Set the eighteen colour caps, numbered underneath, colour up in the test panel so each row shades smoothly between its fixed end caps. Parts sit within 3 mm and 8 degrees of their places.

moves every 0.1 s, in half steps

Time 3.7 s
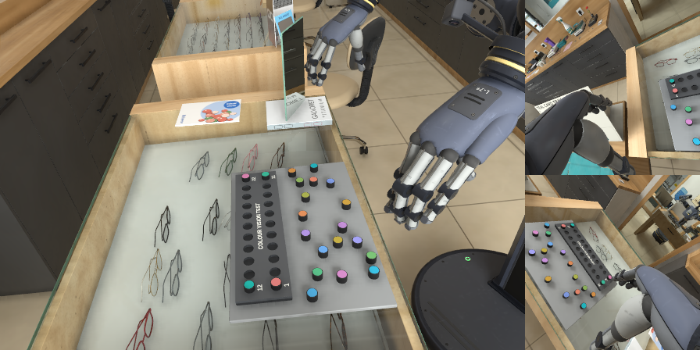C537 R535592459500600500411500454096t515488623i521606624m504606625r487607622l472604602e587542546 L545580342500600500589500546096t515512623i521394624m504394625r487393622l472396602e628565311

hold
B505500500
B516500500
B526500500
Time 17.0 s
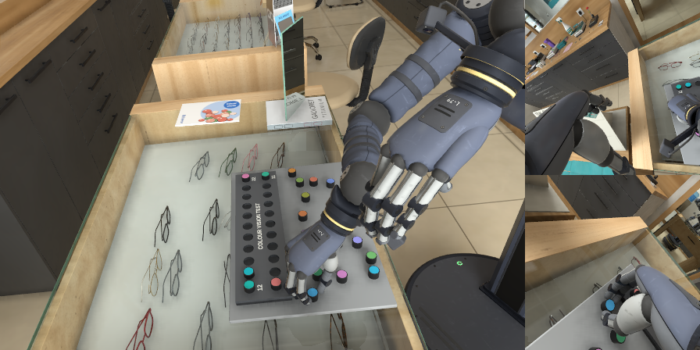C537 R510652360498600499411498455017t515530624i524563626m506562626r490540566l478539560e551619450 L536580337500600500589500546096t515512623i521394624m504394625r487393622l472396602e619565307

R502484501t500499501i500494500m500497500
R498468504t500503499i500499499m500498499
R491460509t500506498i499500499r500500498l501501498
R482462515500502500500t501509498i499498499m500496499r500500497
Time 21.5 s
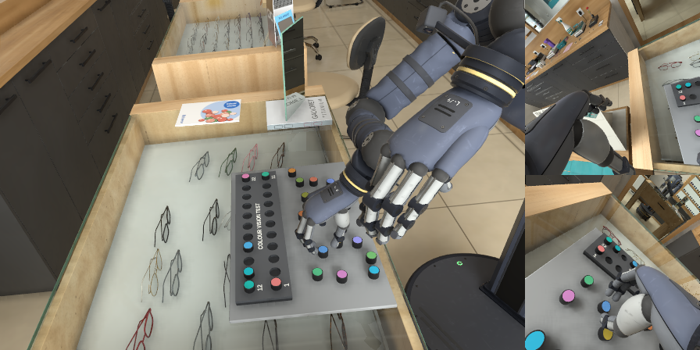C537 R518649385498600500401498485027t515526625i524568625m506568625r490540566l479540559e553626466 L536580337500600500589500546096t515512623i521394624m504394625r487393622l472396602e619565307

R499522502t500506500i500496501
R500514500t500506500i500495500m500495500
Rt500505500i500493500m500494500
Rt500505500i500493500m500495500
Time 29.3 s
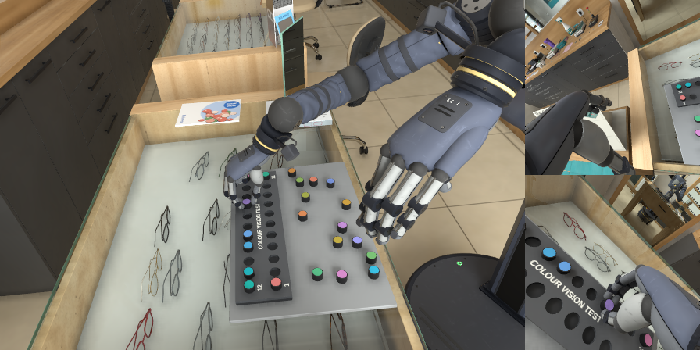C537 R478649422498600499403498478015t515531625i524562626m507561627r490541561l478540555e548616494 L536580337500600500589500546096t515512623i521394624m504394625r487393622l472396602e619565307

Rt500498500i500503500m500503500r500499501l500500501
R500494500t500497500i500504500m500504500
R500486500t500496500i500505500m500504500
R503478499t500495500i500504500m500506500r500500502l501500501
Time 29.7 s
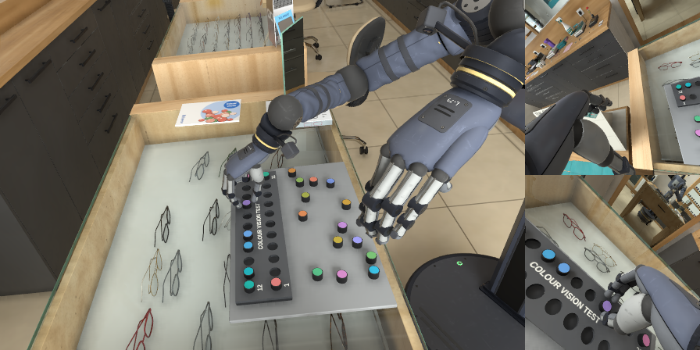C537 R478647422498600499403498478023t515528625i524567626m507565626r490540562l478540556e548616494 L536580337500600500589500546096t515512623i521394624m504394625r487393622l472396602e619565307

R515480501t500497499m500504499l501500502
R529484505r500500502l501499502
R550490509m500500499r500500502l500500502
R571492512500498500500r500500502
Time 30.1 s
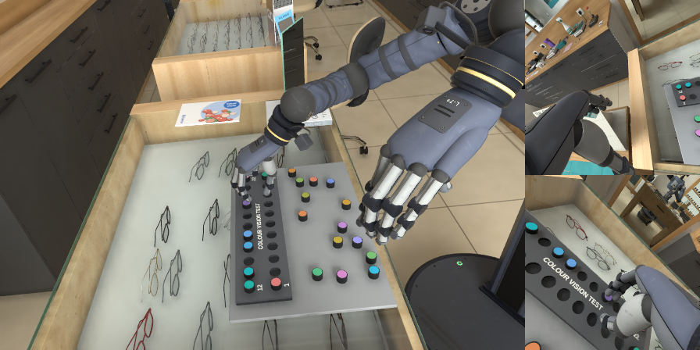C537 R487644424498600499403498478028t515525624i524568626m507568625r490540565l478539559e549616497 L536580337500600500589500546096t515512623i521394624m504394625r487393622l472396602e619565307

R585496515l500500501
R592498516501498498500e523504545
R588504514501496498500e523502542
R578508511e521504532
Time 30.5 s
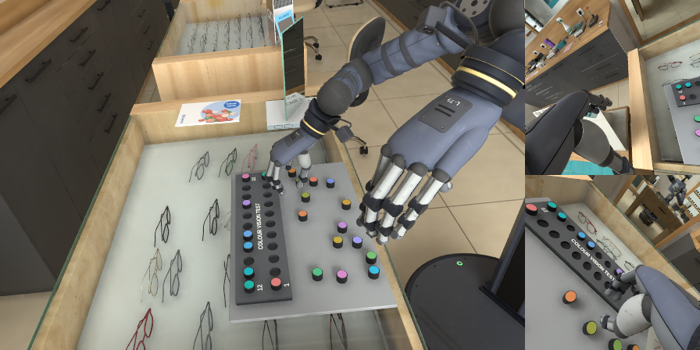C537 R506644427498600499403498476028t515525624i524568626m507568625r490540565l478539559e555617507 L536580337500600500589500546096t515512623i521394624m504394625r487393622l472396602e619565307

R557516508e519506524
R536522506
R517514502
hold
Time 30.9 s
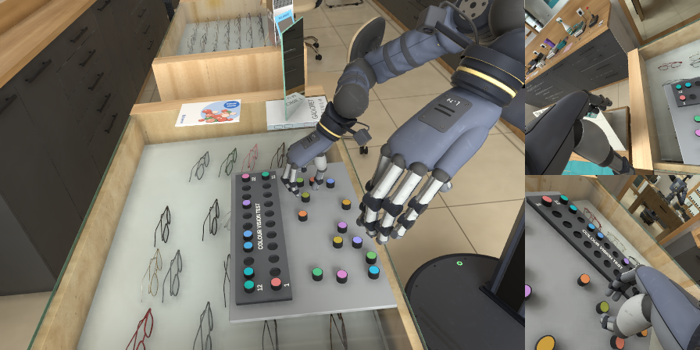C537 R513647428498600499403498475028t515525624i524568626m507568625r490540565l478539559e558618511 L536580337500600500589500546096t515512623i521394624m504394625r487393622l472396602e619565307

hold
R500514500
R500524500t500504500i499494499m500496500
R500522500m500495500
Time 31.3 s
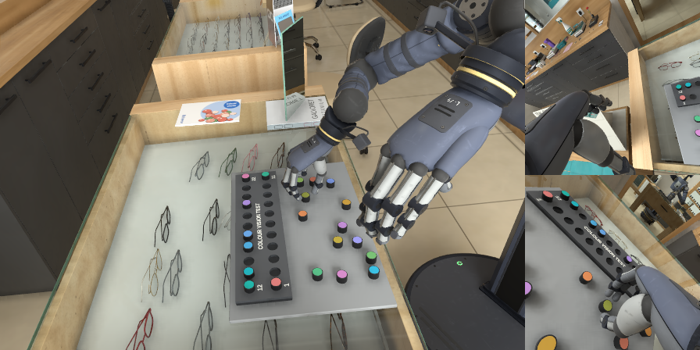C537 R513651428498600499403498475023t515527624i524565625m507566625r490540565l478539559e559619511 L536580337500600500589500546096t515512623i521394624m504394625r487393622l472396602e619565307

R500516500t500504500i500494500m500495500
Rt500504500i500496500m500495500
R502500501t500504500i500496500m500495500
R502484501t500501500i500495500m500495500
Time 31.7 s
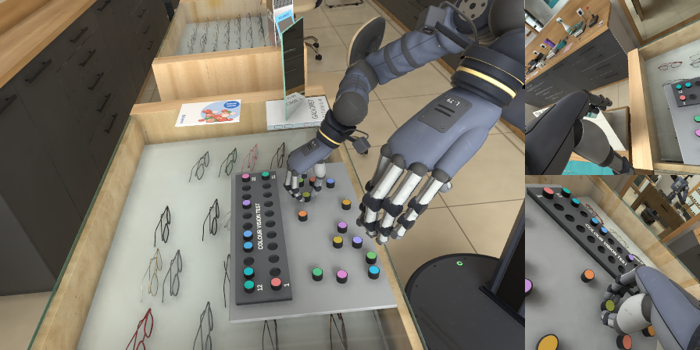C537 R513652428499600499403498475016t515530625i524561626m507561626r490540565l478539559e559620511 L536580337500600500589500546096t515512623i521394624m504394625r487393622l472396602e619565307

R498468499t500502499i500499499m499499499
R487460491t500505498i499499499r500501498l501500498
R473462483500498500500t500507498i499498499m500498499
R454476472t500506499r500500497l501500497
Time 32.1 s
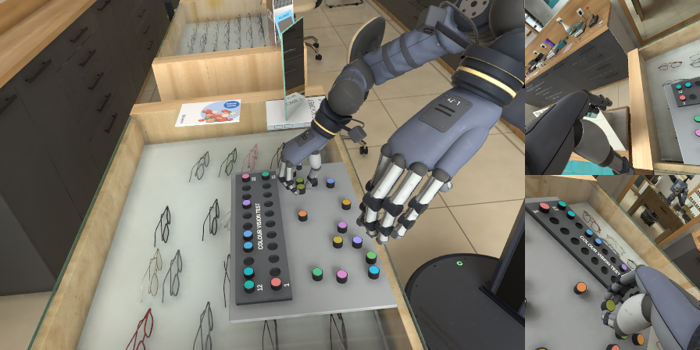C537 R510644426498600499403498475015t515531624i524561625m506561625r490540564l479539558e556618508 L536580337500600500589500546096t515512623i521394624m504394625r487393622l472396602e619565307

R439490462r500500497l500501498
R432498458500498500500
R434504459
R448514469
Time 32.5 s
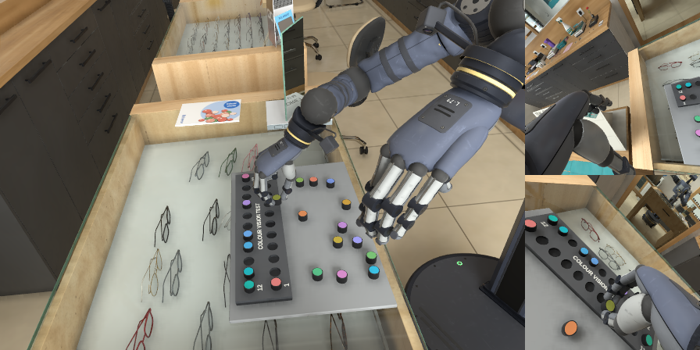C537 R494644416499600500404499474015t515531624i524560625m507561626r490540561l479540556e550618496 L536580337500600500589500546096t515512623i521394624m504394625r487393622l472396602e619565307

R468520480
R484514491
hold
hold
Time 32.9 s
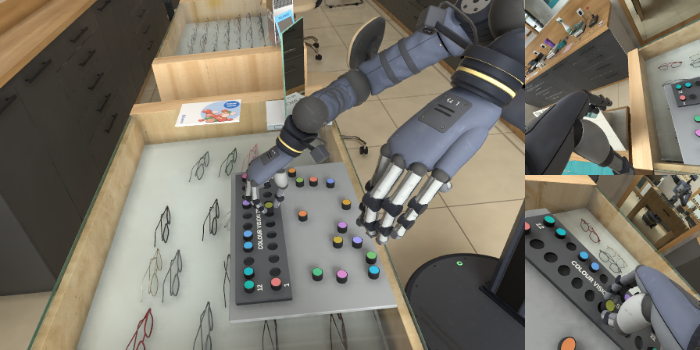C537 R491647415499600499404499474015t515531624i524560625m507561626r490540561l479540556e550619492 L536580337500600500589500546096t515512623i521394624m504394625r487393622l472396602e619565307

hold
R500506500
R499512497
R499512497
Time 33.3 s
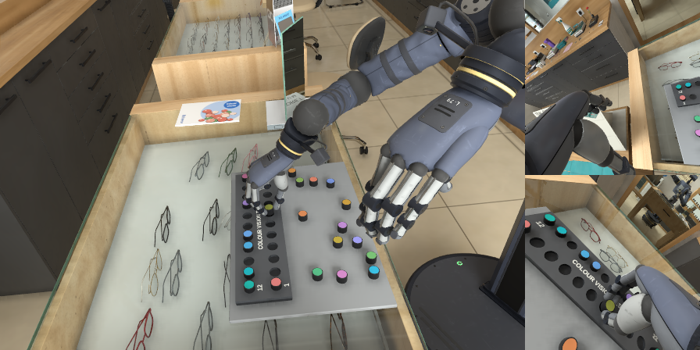C537 R491648414498600499404498474015t515531624i524560625m507561626r490540561l479540556e550619492 L536580337500600500589500546096t515512623i521394624m504394625r487393622l472396602e619565307

R500508500t501504499i500498499r500501499l500500499
R500506500t500501500i500499500m500499500r500500499l500500499
Rt500499500i500501500m500501500r500499500l500500501
Rt500498500i500502500m500502500r500500501l500500501
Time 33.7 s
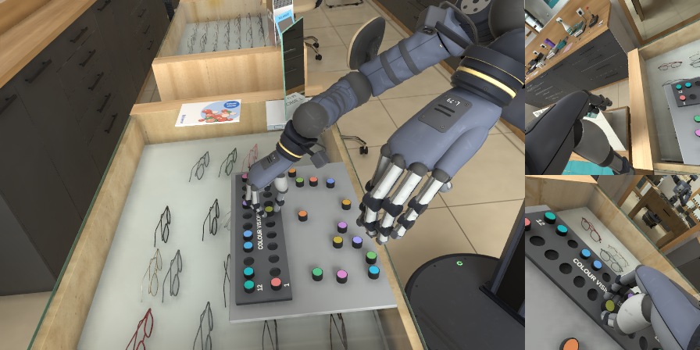C537 R491649414498600499404498474017t515529625i524561625m507561626r490540561l478540556e550620492 L536580337500600500589500546096t515512623i521394624m504394625r487393622l472396602e619565307

R502494501t500497500i500504500m500504500
R502484501t500496500i500505500m500505500
R503478499t500497500i500505500m500505500r500500502l500500501e492488502
R510480499500498500500l500500502
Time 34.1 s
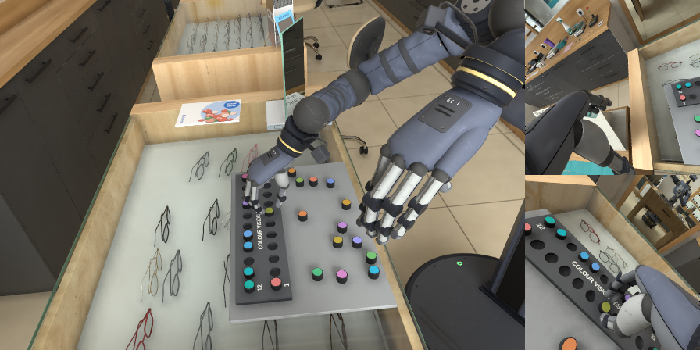C537 R491646414498600499404498474026t515526625i524566625m507567626r490541563l478540557e549618492 L536580337500600500589500546096t515512623i521394624m504394625r487393622l472396602e619565307

R522486498i500502500r500500502
R541492495500498500500r500500502
R556496494500496500500r500500502l501500501
R560500494500496500500
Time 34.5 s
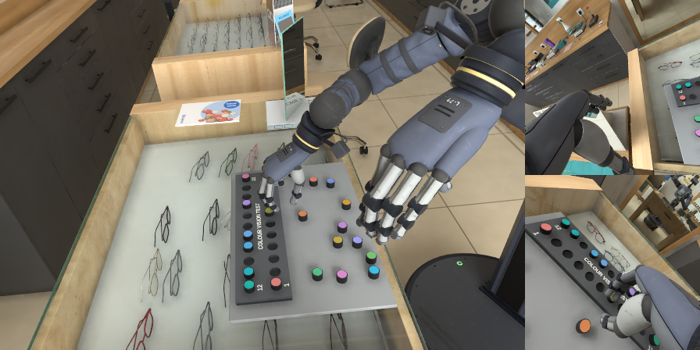C537 R501644413498600499404498471027t515526624i524568625m507568626r490540565l479540558e550619494 L536580337500600500589500546096t515512623i521394624m504394625r487393622l472396602e619565307

R557504495500496500500r500500501
R544512495l500499501
R530518496501498498500
R515514497
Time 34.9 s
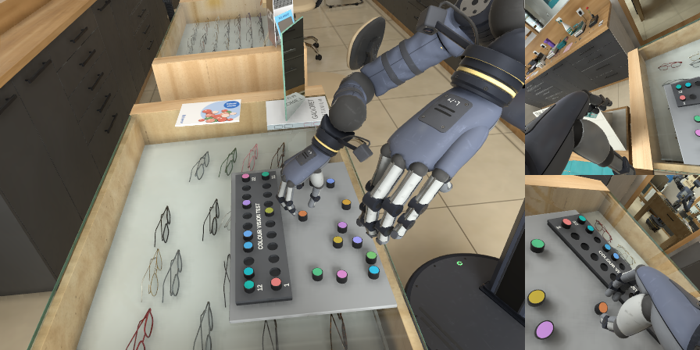C537 R510647412498600500405498469027t515525624i524568625m507568626r490540566l479539559e553622496 L536580337500600500589500546096t515512623i521394624m504394625r487393622l472396602e619565307

hold
hold
hold
R500512500
R500524500t500505500i500496500m499495500
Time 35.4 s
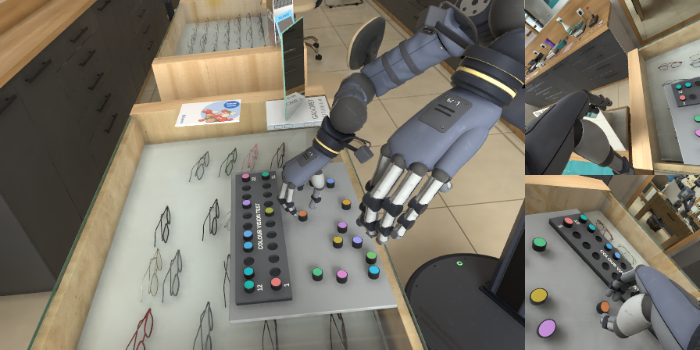C537 R510648412499600500405499469027t515525624i524568625m507568626r490540566l479539559e554622496 L536580337500600500589500546096t515512623i521394624m504394625r487393622l472396602e619565307

R500524500i500495500m499494500
R499516502t500505500i500495500m500494500
Rt500505500i500495500m500494500
R500500500t500505500i500495500m500494500
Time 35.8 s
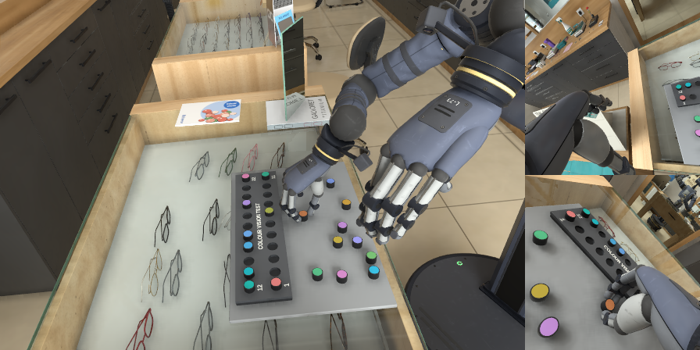C537 R510652412499600499405499469016t515531625i524562626m506561626r490540566l479539559e555624496 L536580337500600500589500546096t515512623i521394624m504394625r487393622l472396602e619565307

R500484500t500501500i500499500m500498499
R499468497t500505498i499498499m500498498r500500499l500500499
R492460489i499499499r500500497l501500498
R486462476500498500500t501508498i499496499m500496499l501500497
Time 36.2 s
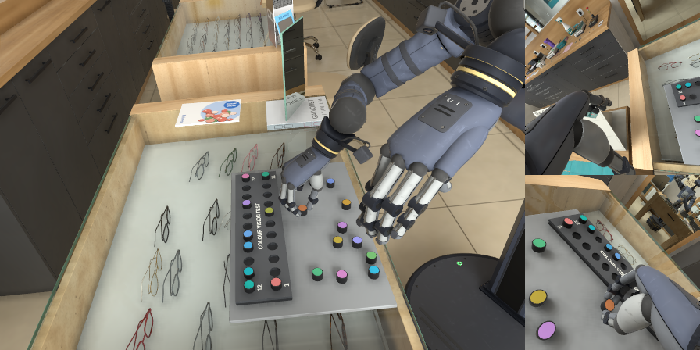C537 R509646411498600499405498469015t515531624i524562626m506560626r490540564l479539559e553622494 L536580337500600500589500546096t515512623i521394624m504394625r487393622l472396602e619565307

R477474455t501507499r500500497
R466488438500496500500e475488438
R457496424r499501498l500501499e476484427
R456498419499496502500
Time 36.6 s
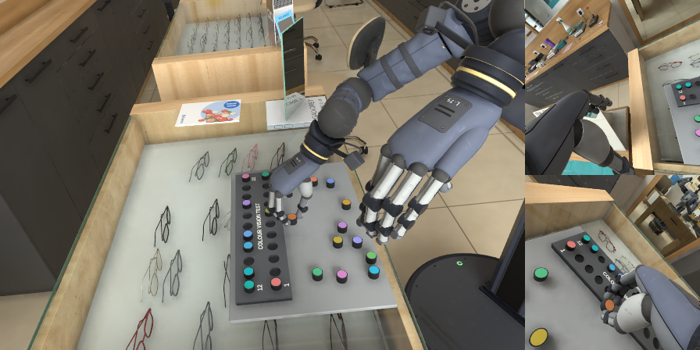C537 R502643399499600500406499467014t515531625i524561626m506560626r490540562l479539556e548619481 L536580337500600500589500546096t515512623i521394624m504394625r487393622l472396602e619565307

R458502422499496502500
R462506431499496502500
R472514448
R482520467499498502500
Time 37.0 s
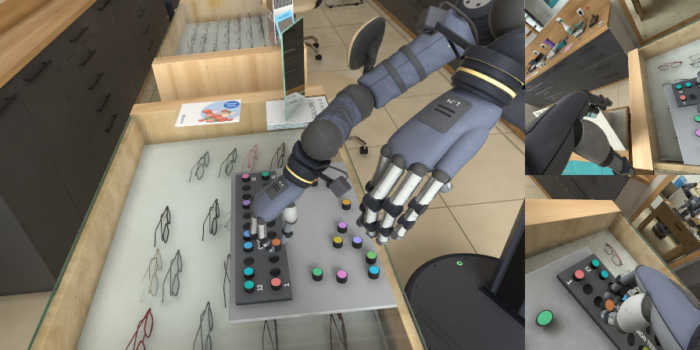C537 R494644383499600499407499464014t515531625i524561626m506560626r490541561l479540556e546616466 L536580337500600500589500546096t515512623i521394624m504394625r487393622l472396602e619565307

R492516486
hold
hold
hold
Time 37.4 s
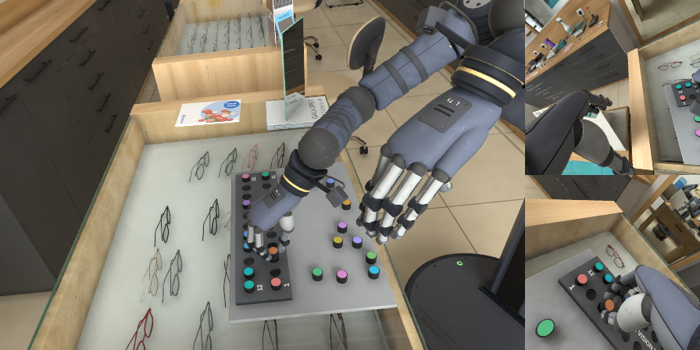C537 R493646382498600499407498464014t515531625i524561626m506560626r490541561l479540556e546617464 L536580337500600500589500546096t515512623i521394624m504394625r487393622l472396602e619565307

R500506500
R500512500
R502512501
R502510501t500505499i500497500m500497499l500500499
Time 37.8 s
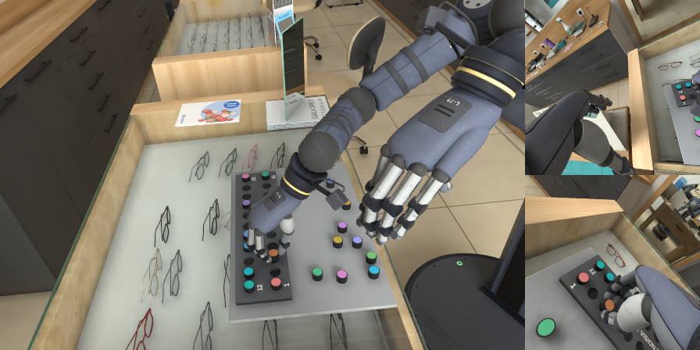C537 R493648382498600499407498464014t515531625i524561626m506560626r490541561l479540556e547617465 L536580337500600500589500546096t515512623i521394624m504394625r487393622l472396602e619565307

Rt500502500i500499500m500499500l500500499
R500502500t500499500i500501500m500501500l500500501
Rt500498500i500502500m500502500l500500501
R500496500t500497500i500504500m500504500
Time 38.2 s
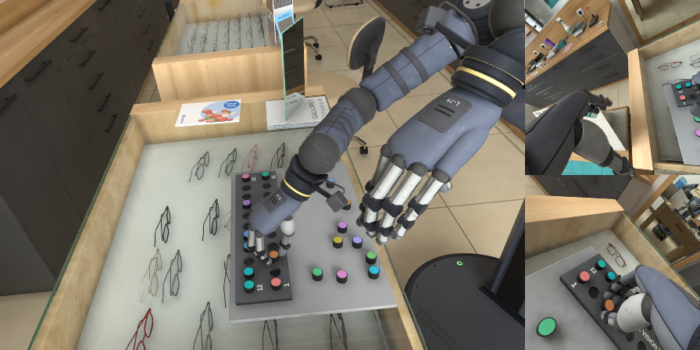C537 R493649382498600499407498464017t515530625i524562626m506561626r490541561l478540556e547618465 L536580337500600500589500546096t515512623i521394624m504394625r487393622l472396602e619565307

R500486500t500496500i500505500m500505500
R502476501t500496499i500505499m500507499r500500502l501500501
R513478498m500504499l500500502
R526486494500498500500
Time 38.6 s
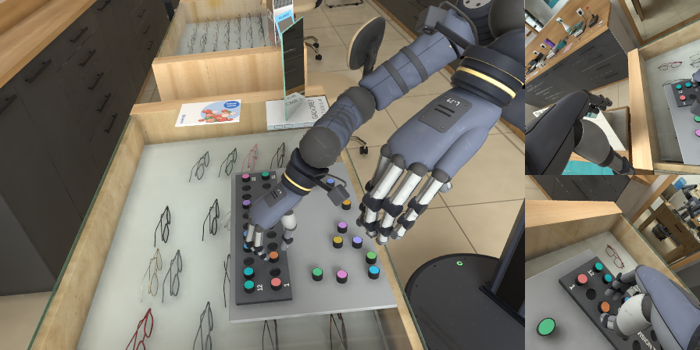C537 R494645381498600499407498464027t515526624i524568625m506568626r490541562l478540557e546617464 L536580337500600500589500546096t515512623i521394624m504394625r487393622l472396602e619565307

R550490488501494498500r500500502l500500502
R570490484501492498500t500501500r500500502
R589492478500490500500e509514500
R602494476500490500500r500500502
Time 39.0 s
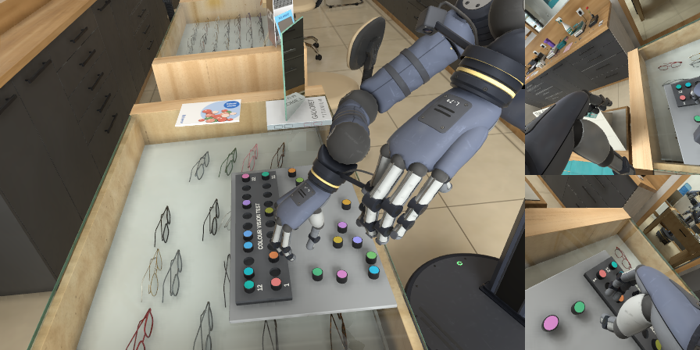C537 R509643378498600499409498459027t515526624i524568625m506568625r490541564l478540559e548619465 L536580337500600500589500546096t515512623i521394624m504394625r487393622l472396602e619565307

R606500478500490500500l501499501
R604504477500488500500r500499501
R594506479501490498500
R579510482501492498500
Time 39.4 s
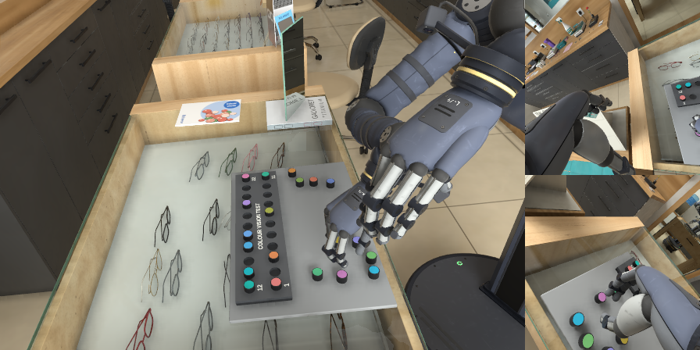C537 R531644373498600499413498452027t515526624i524568625m506568625r490540566l479539560e552625462 L536580337500600500589500546096t515512623i521394624m504394625r487393622l472396602e619565307

R555516487500494500500
R534520491500496500500
R516514495
R505506498
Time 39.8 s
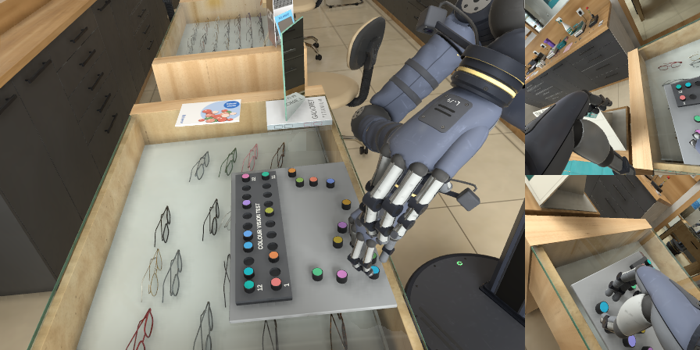C537 R540647371498600499414498449027t515526624i524568625m506568625r490540566l479539560e555628460 L536580337500600500589500546096t515512623i521394624m504394625r487393622l472396602e619565307

hold
hold
R499512502
R500524500t500504500i500497500m500495500
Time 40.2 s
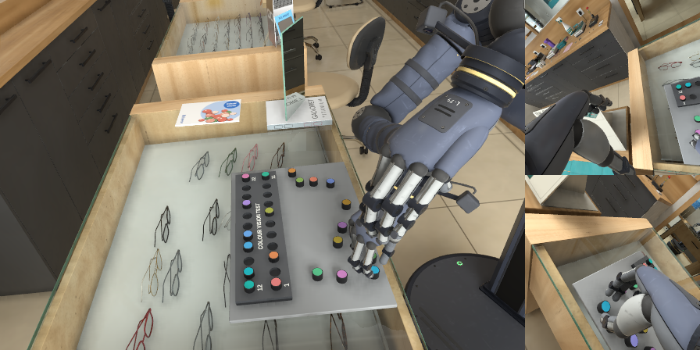C537 R540649371498600499414498449027t515526624i524568625m506568625r490540566l479539560e556628460 L536580337500600500589500546096t515512623i521394624m504394625r487393622l472396602e619565307

R500522500i500496500
R500514500t500504500i500496500m500495500
R500508500t500504500i500496500m500494500
R500500500i500496500m500495500
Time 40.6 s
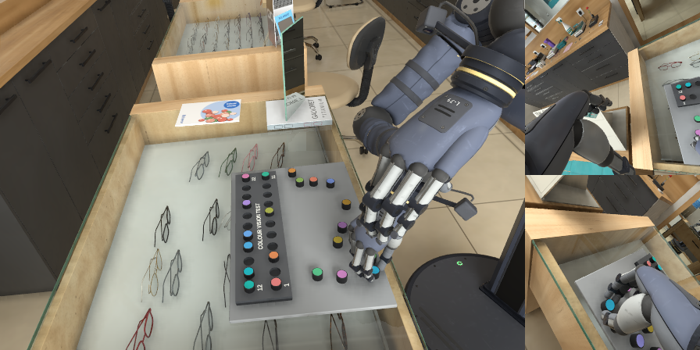C537 R540652371498600499414498449016t515531624i524563625m507561626r490540566l479539560e557629461 L536580337500600500589500546096t515512623i521394624m504394625r487393622l472396602e619565307

R502484501t500499500i500496500m500499500e490490497
R499468502i500495500
R487462502i500495500
R473462503500502500500t500504499i499500500m500497499
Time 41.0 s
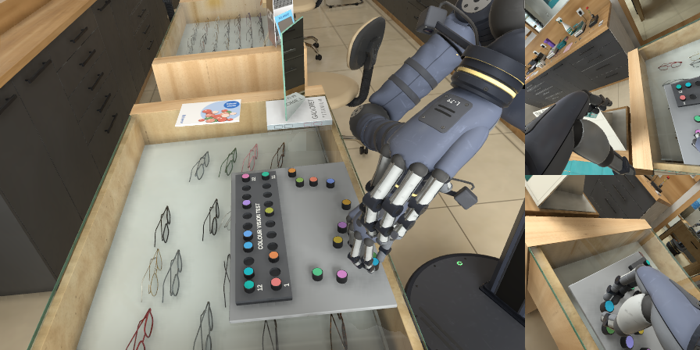C537 R538645371498600499414498449016t515528625i524559626m507561626r490540566l479539560e554627460 L536580337500600500589500546096t515512623i521394624m504394625r487393622l472396602e619565307

R451472510500504500500t501507499m500496499r500500498l500500498
R429484513500506500500i499500499r500500497
R409492516500508500500i500498499l501500497
R397492517500510500500i500497499r500500497l501501498
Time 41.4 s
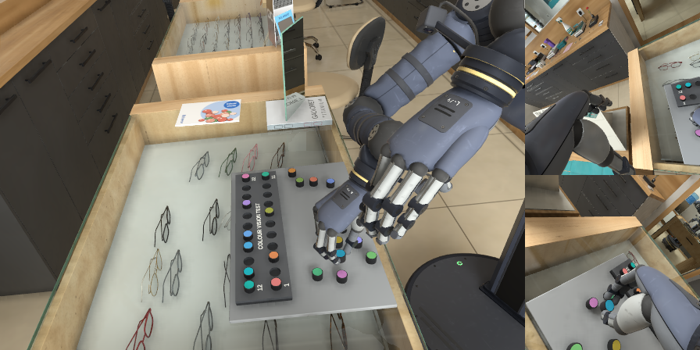C537 R521642374499600499411498454015t515531625i524561625m507560626r490540563l479539557e551622462 L536580337500600500589500546096t515512623i521394624m504394625r487393622l472396602e619565307

R395494517500510500500r500501498l501501498
R394498519500510500500e478470506
R394504519500510500500
R395506517499510502500
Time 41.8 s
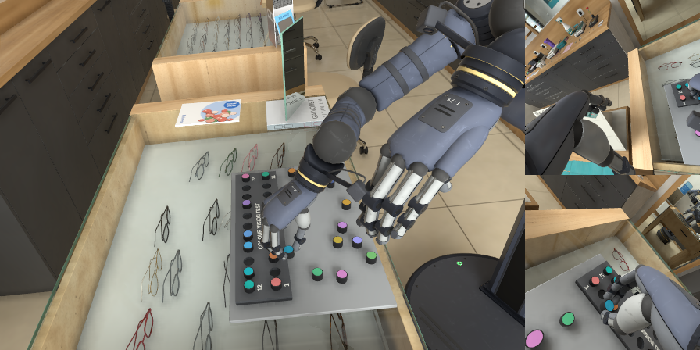C537 R497642378499600500408499461015t515530625i524561625m507560626r490541562l479540556e546616462 L536580337500600500589500546096t515512623i521394624m504394625r487393622l472396602e619565307

R405508516499508502500
R422510514499506502500
R445516509499506502500
R468520505
